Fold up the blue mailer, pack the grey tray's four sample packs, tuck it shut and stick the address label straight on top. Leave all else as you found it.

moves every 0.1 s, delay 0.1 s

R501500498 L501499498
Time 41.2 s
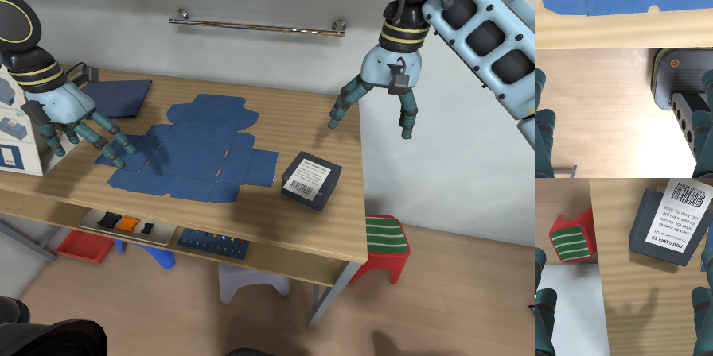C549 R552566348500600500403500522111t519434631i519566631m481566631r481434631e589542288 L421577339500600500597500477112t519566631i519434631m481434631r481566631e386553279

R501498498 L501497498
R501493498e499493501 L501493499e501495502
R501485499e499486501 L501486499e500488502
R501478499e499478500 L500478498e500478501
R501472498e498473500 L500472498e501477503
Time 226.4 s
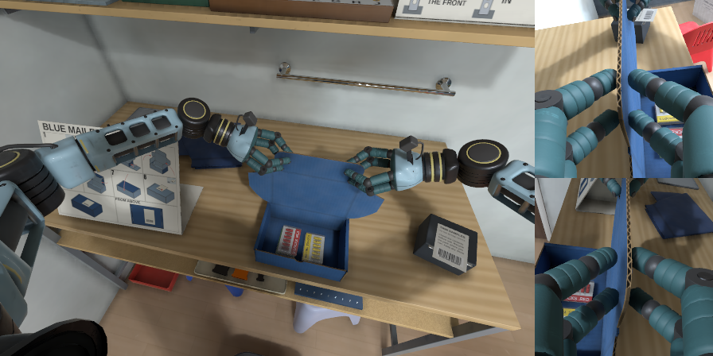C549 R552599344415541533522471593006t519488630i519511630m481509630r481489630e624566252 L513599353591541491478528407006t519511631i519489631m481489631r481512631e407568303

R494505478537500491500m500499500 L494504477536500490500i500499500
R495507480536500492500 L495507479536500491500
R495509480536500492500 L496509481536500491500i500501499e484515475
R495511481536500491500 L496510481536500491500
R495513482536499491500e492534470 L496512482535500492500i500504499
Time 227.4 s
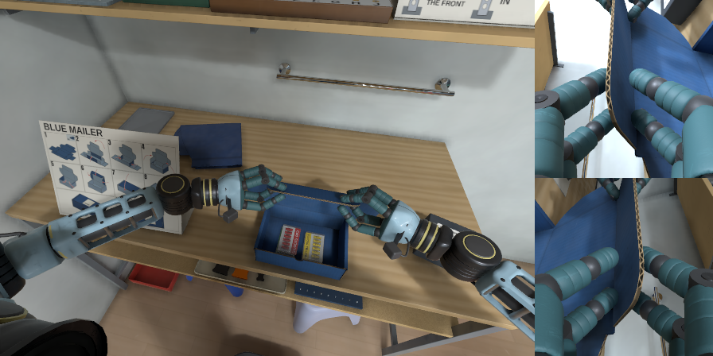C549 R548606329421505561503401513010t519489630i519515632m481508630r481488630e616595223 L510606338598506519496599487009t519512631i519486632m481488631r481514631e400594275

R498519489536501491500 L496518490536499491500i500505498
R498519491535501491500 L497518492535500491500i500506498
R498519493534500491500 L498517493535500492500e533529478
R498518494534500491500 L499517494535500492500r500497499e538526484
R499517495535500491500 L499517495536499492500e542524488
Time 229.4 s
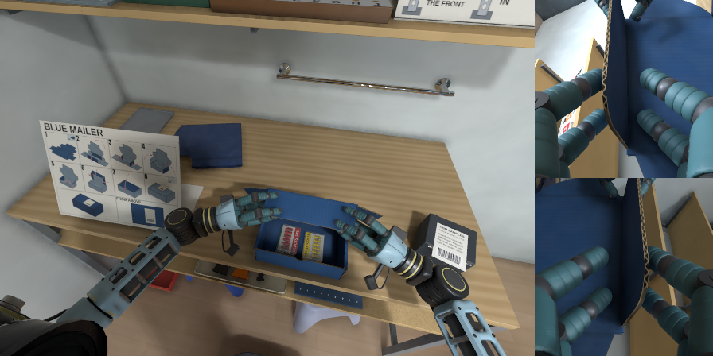C549 R547614325421488560493404472024t519481631i519521631m481519631r481481631e598610216 L508613334598489519506596528023t519520631i519480631m481480631r481519631e414609260

R502484505467500509500 L501484506466500507500
R502484507466500509500i500499500 L502484507466500508500
R503483510465500508500i500498500 L503484509465500509500
R503484510466500508500 L502485510466500509500
R503489507477500505500 L500489508476500506500
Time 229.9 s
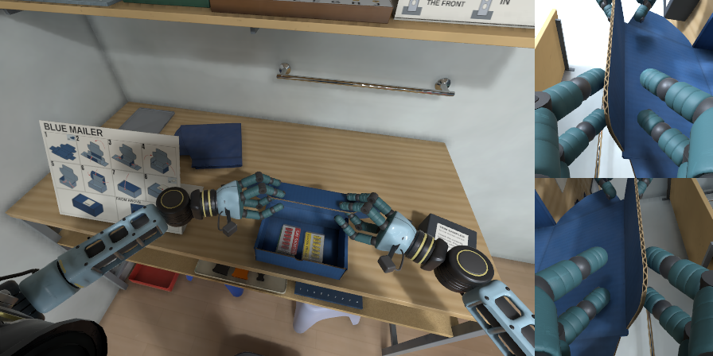C549 R548607329421513560507405530024t519480631i519521631m481520631r481480631e617595224 L510607338597513519493595470023t519520631i519480631m481480631r481519631e401594275

R502495503488500503500
R500498499
hold
hold
R511497490 L486497496
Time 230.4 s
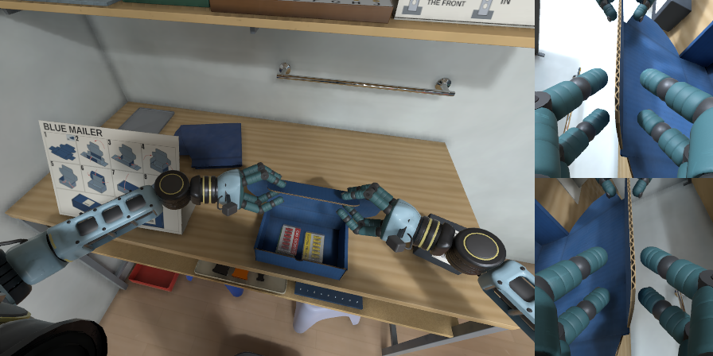C549 R549606330421517558510409540023t519480631i519520631m481520631r481480631e619591226 L509605339597517517491591460023t519520631i519480631m481480631r481519631e399590278

R523494483499500500500e510484481 L472494494499499501500e480482487
R535488481491502500500e519467480 L459489497492497503500e472465488
R540484486483505501500e524454487 L457485504485494507500
R538484494476506499500 L462484511479493511500
R532487500475506496500 L471486515479494515500
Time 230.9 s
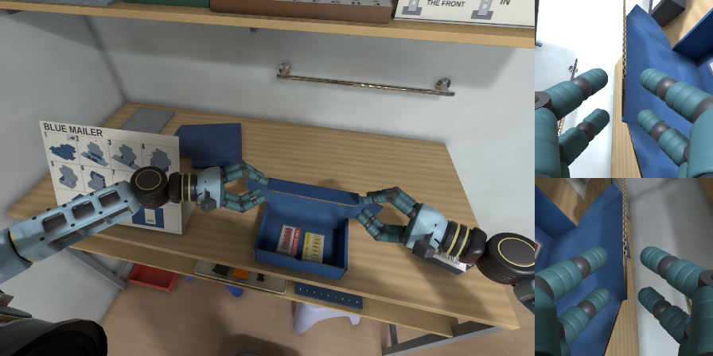C549 R561602324423525558511415551023t519480631i519520631m481520631r481480631e627577220 L496602339595524519488586450023t519520631i519480631m481480631r481519631e389575276

R523492504483501491500 L481491515488499516500
R515496505494494485500 L488496513500506516500
R510499505505485480500 L492500509513515515500
R508500505512478476500 L494501509522522515500
R507502504518473474500 L496502508528528514500
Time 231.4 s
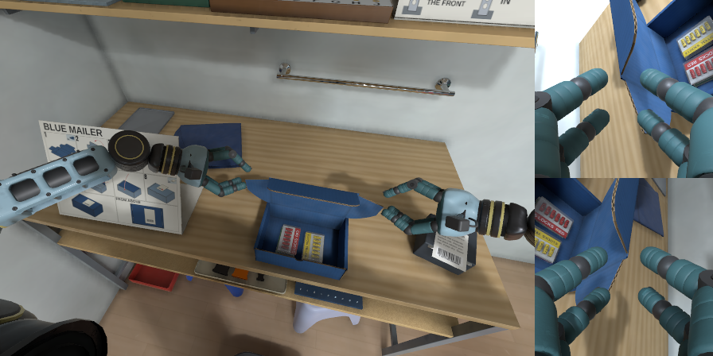C549 R570600326427548548491422562023t519480631i519520631m481520631r481480631e629572226 L488600345587547512465577447023t519520631i519480631m481480631r481519631e390571281

R505502504521470473500 L498502508531531514500
R504503504523468473500 L499502506533533512500
R503502503524468474500 L499502505534534512500
R502503502524468475500 L498502504534534511500
R502503502524468475500 L499502504534534510500
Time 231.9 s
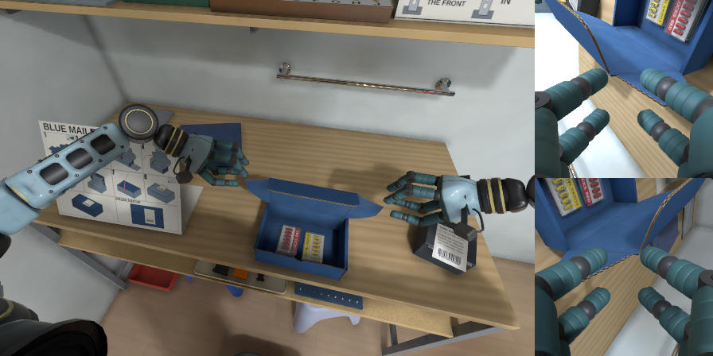C549 R572601328430563533439423517023t519480631i519520631m481520631r481480631e626577235 L487601348578562498438578512023t519520631i519480631m481480631r481519631e398577289

R502503502525467475500 L499503504533534509500
R502502502525467476500 L500503503533535509500
R501503501525467477500 L500503503533535509500
R501504501525467477500e499497510 L500503503534535508500
R501505502525466477500 L500504503534535508500e506497508
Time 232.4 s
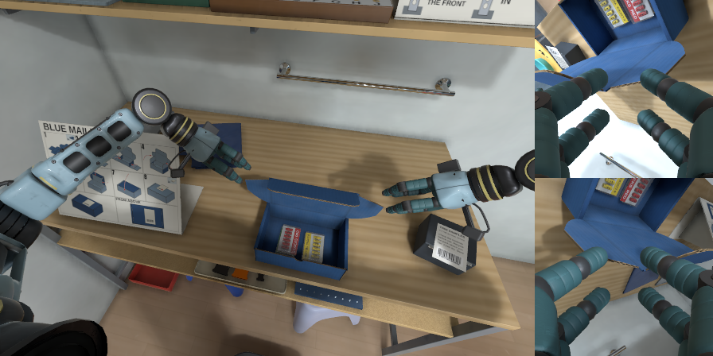C549 R573604329442577527424460449023t519480631i519520631m481520631r481480631e625577241 L486603350564576494458541581023t519520631i519480631m481480631r481519631e403578295

R501506502525466477500 L500505503533535507500e505496507
R501507502524467478500 L500507504532534507500
R501508503524469480500 L500508505531533507500
R502510504520473483500 L500510505527529506500
R502511504516478486500 L500510504522524505500
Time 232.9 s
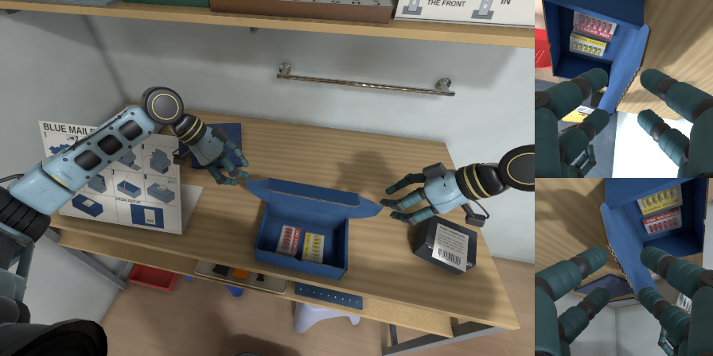C549 R574607331453583530451504413023t519480631i519520631m481520631r481480631e625577243 L486606352555583502501497600023t519520631i519480631m481480631r481519631e404577297

R501511504511485490500 L501511504515517503500
R500513505507490494500 L502513504510511502500
R495518506 L507517504
R490523508 L512522502
R487525509 L516526501
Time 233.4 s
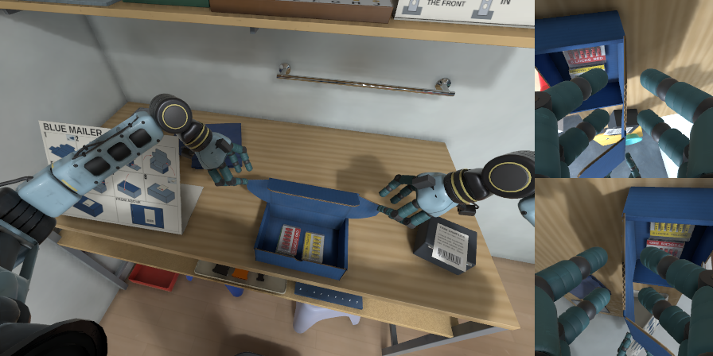C549 R574614333456584532470520407023t519480631i519520631m481520631r481480631e623580245 L488613355552585506523479595023t519520631i519480631m481480631r481519631e407579298

R486525509 L516527501
R486525509 L516526501
R487524508 L516524500
R491516505 L511517499
R495507502
